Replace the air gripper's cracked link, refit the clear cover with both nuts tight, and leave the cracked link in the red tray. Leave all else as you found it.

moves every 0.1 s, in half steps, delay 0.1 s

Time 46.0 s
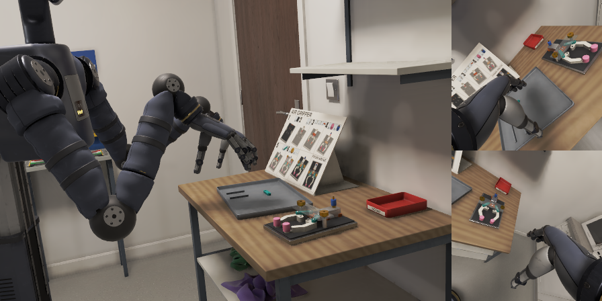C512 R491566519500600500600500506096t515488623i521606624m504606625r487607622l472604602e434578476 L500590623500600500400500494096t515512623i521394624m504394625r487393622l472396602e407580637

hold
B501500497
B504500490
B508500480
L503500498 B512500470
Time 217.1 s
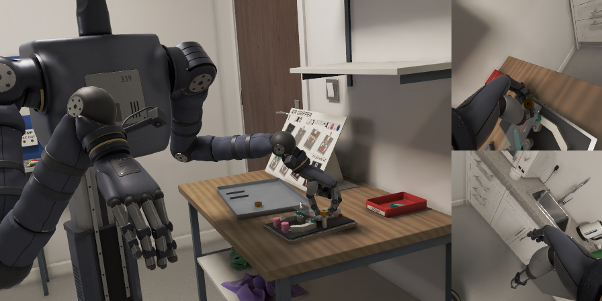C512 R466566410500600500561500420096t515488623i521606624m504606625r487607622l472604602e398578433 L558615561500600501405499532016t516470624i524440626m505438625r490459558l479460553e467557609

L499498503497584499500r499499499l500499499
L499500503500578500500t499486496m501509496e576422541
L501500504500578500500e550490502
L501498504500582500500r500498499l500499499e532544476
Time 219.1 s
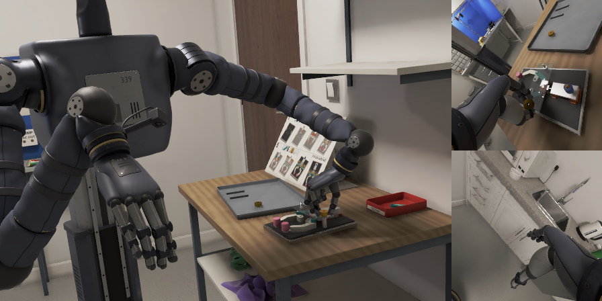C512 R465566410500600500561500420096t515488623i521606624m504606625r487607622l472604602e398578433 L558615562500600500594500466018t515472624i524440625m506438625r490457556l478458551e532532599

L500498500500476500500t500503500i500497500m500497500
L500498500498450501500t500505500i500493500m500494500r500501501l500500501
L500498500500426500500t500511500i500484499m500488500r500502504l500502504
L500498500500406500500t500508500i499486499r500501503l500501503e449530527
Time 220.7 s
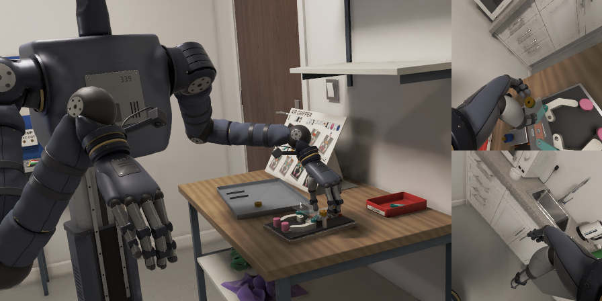C512 R465566410500600500561500420096t515488623i521606624m504606625r487607622l472604602e398578433 L558614562499600500429500570045t515483624i524423625m506423625r490460566l479461559e467561605

L501498494502402499500
L501500497502398499500e463582388
L501500497501392502500e489562409
L501500494501390502500e523540441
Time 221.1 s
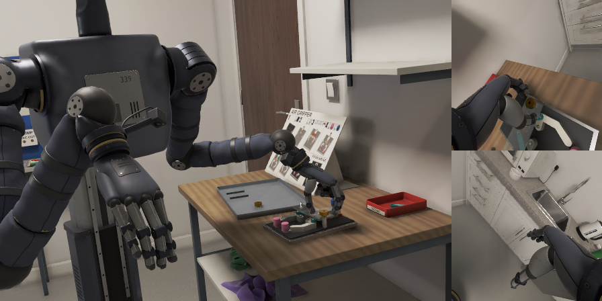C512 R465566410500600500561500420096t515488623i521606624m504606625r487607622l472604602e398578433 L558614562500600499401500511045t515483624i524423625m506423625r490460566l479461559e458574589

L502500496503390501500e551530465
L503500498503388501500e579526478
L503498498503388501500e594526471
L504498499503388501500e588534431
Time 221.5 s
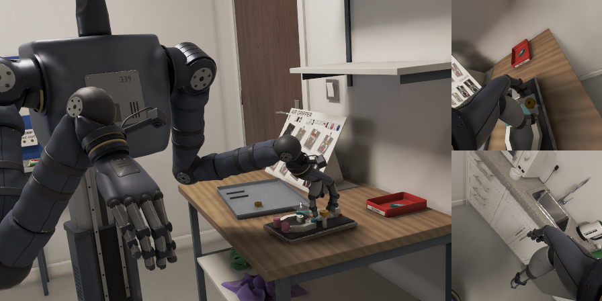C512 R465566410500600500561500420096t515488623i521606624m504606625r487607622l472604602e398578433 L558614562500600498425499434045t515483624i524423625m506423625r490460566l479461559e467581580

L504496499503390501500t500497500i500503500m500503500e576542384
L503496498501402502500t500495500i500504500m500505500e556540329
L501500497501416502500i500505500e546524307
L498502494502434503500t500496500i500504500m501505500e544502340
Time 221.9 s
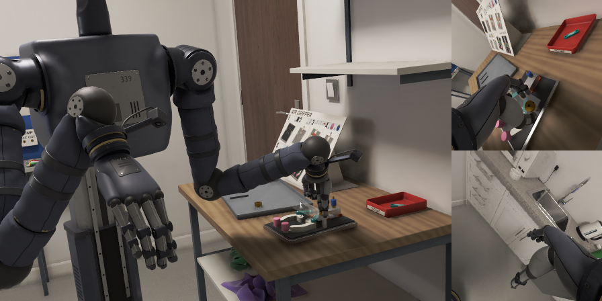C512 R466566410500600500561500420096t515488623i521606624m504606625r487607622l472604602e398578433 L559614562502600499503499400038t515480624i524426625m506427625r490460566l479461559e483590546

L498502494502450503500t500496500i500504500m501505500e541490393
L501500497501470502500i500504500m500505500
L500500500501488502500t500496500i500504500m500505500e513496477
Lt500496500i500504500m500505500
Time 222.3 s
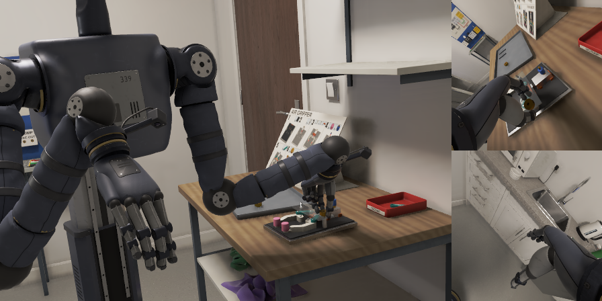C512 R465566409500600500561500420096t515488623i521606624m504606625r487607622l472604602e398578433 L558615561501600500533500406030t515476624i524431625m507432625r490460566l479461559e489589532

Lt500496500i500504500m500505500
Lt500501500i500504500m500505500
Li500504500m500505500
L500500500500504500500i500504500m500500499
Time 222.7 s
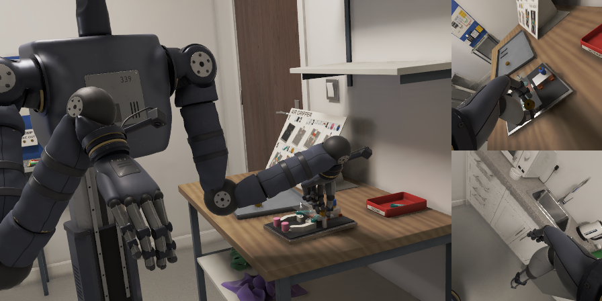C512 R465566409500600500561500420096t515488623i521606624m504606625r487607622l472604602e398578433 L558615562500600500534500406022t515475624i524437625m507438626r490460566l479461559e489588530

L502500499500514500500i500504500
L502500499500530500500i500504500e475506524
L500500500500550500500i500505500e456510556
L499500498500568500500t500495499i499502499m500502499e440510579
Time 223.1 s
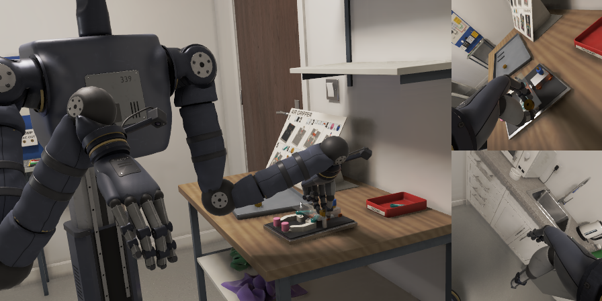C512 R466566409500600500561500420096t515488623i521606624m504606625r487607622l472604602e398578433 L558615562500600501518501402022t515476624i524440626m506437625r490460566l479461559e484590537

L499500498500588500500t501487498i499504498m500505499r500499498l500499498
L500500500498602501500t501481495i498508496m499507497r500500497l501500497e417494599
L498498501500608500500t501482495i498509496m499507497r500500497l501500497
L498498501499610498500t500482495i498511497m499508497r500500497l501499498e428466626
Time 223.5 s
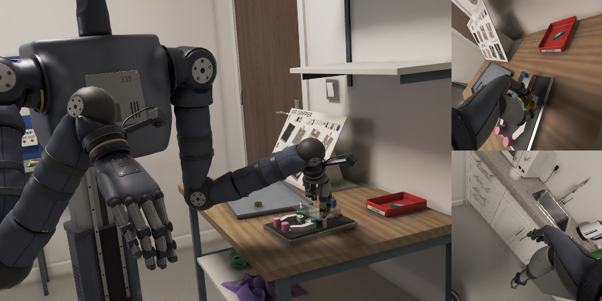C512 R465566410500600500561500420096t515488623i521606624m504606625r487607622l472604602e398578433 L558615561499600500462500408018t516473624i524440625m506439624r490460564l479461558e472590552

L498498501499610498500r500500497l501500498
L497498502500608500500r500500497l500500498
L497498502500608500500t499483495i498511496r500500497l500500498e483412654
L497500502498608501500e506396653
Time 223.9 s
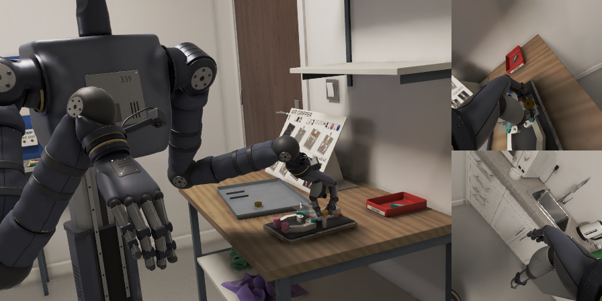C512 R465566410500600500561500420096t515488623i521606624m504606625r487607622l472604602e398578433 L558615561500600501403500475017t516471624i524440626m506439625r490460560l479461554e460575588

L498500504497608499500t499484495m500509496r500499497l500499498e531384638
L498498504497604499500
L499498506500592500500e579368603
L501500504500584500500m500510496r499499499l500499499e590382572
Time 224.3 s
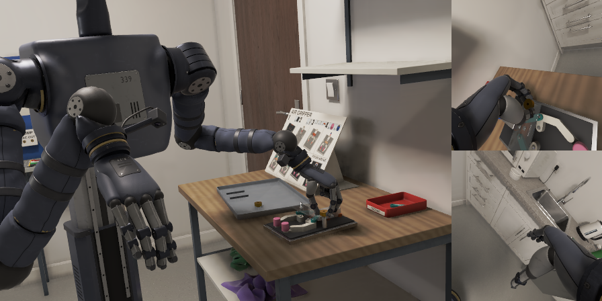C512 R465566410500600500561500420096t515488623i521606624m504606625r487607622l472604602e398578433 L558615561500600501414500551017t515471624i524440626m506438625r490459557l479459552e472549615

L501500504500580500500e579422538
L502500506500578500500e550490502
L502500506500578500500r500498499e529542478
L503500505500586500500e535568462
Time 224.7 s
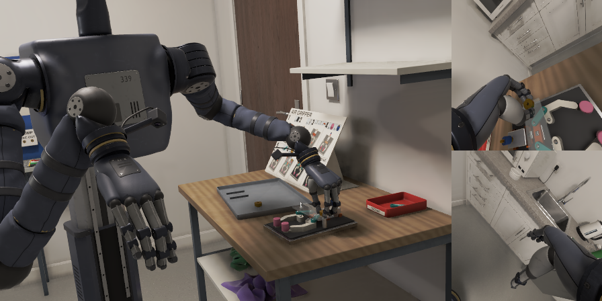C512 R465566409500600500561500420096t515488623i521606624m504606625r487607622l472604602e398578433 L558615561500600501451499587017t515471624i524440626m506438625r490458557l478459551e483541619

L502500503500598500500e562552463
L502500503501606502500
L502500503501610502500
L504500502501610502500
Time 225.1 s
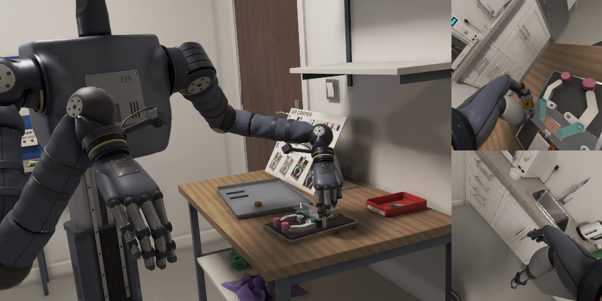C512 R465566410500600500561500420096t515488623i521606624m504606625r487607622l472604602e398578433 L558615561501600500519500598017t515472624i524441625m506439625r490457556l478459551e495549612

L504498502501610502500
L504498502500610500500e601454471
L506500501500608500500
L506498501503600501500
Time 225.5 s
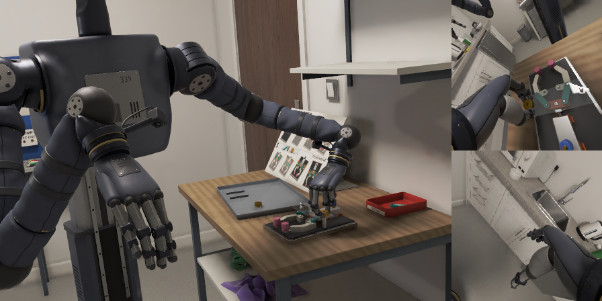C512 R465566410500600500561500420096t515488623i521606624m504606625r487607622l472604602e398578433 L558615561500600500585500553017t514472624i524441625m506439624r490457556l478459551e516542607

L503498501502588499500e560464471
L504498499500570500500
L503498498500552500500
L503498498500536500500t500491498i499504499m500504499
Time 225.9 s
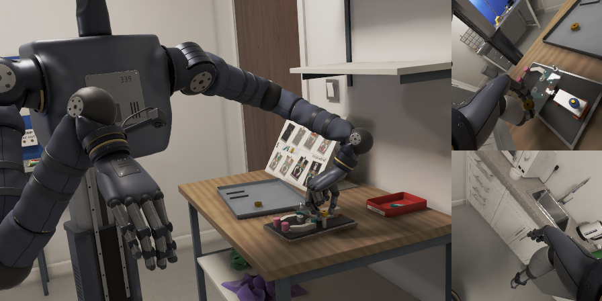C512 R465566410500600500561500420096t515488623i521606624m504606625r487607622l472604602e398578433 L558615562500600500599500487017t515472624i524441625m506440624r490457556l478459551e530533600

L502498499500524500500t499500500i500501500m500500501
L503498498500508500500t500501500i500498500m500498500
L502498499500490500500t500502500i500497500m500497500
L502498499502468499500t500503499i500497499m500496499
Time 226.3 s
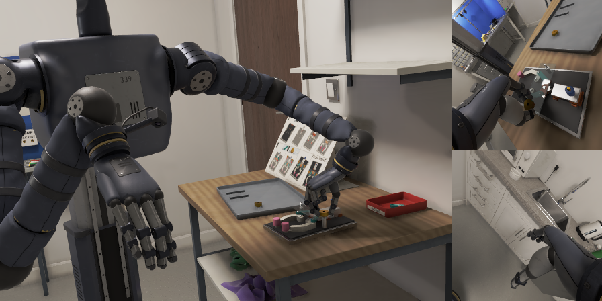C512 R465566410500600500561500420096t515488623i521606624m504606625r487607622l472604602e398578433 L558615562499600500597501474021t515474624i524439626m506438625r490457556l478459551e531533600

L502498499502448499500t500507500i500489500m500492500r500501502l500501502
L502498499499426498500t500510500i500485500m500488500r500500504l500501504
L498498501499406498500t500506500i500488500r500501504l500501503
L498498501500394500500m500494500l501501505e427534535
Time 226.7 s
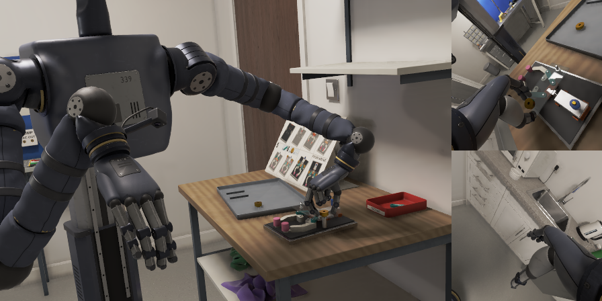C512 R465566409500600500561500420096t515488623i521606624m504606625r487607622l472604602e398578433 L558614561500600500600500510037t515481624i524429626m506429625r490458558l478459553e526536603

L499500503500390500500r500503504
L501500502500390500500r500502504l501501504
L500500500500390500500r500501504l500500502e399532529
L499498498500390500500l500500501e390538519
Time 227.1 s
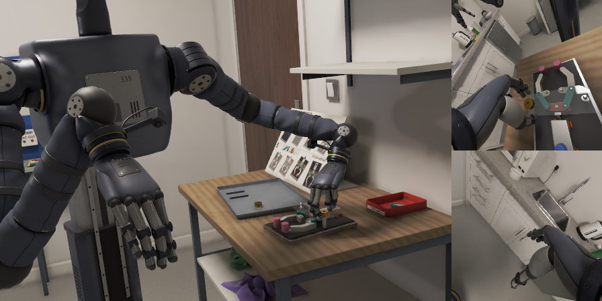C512 R465566410500600500561500420096t515488623i521606624m504606625r487607622l472604602e398578433 L558614562500600500561500579045t515483624i524423625m506424625r490460563l479461558e509544610

L497500499499390498500r500500502e379550502
L497500499501390497500
L500500500502390499500e391534489
L501500497500390500500
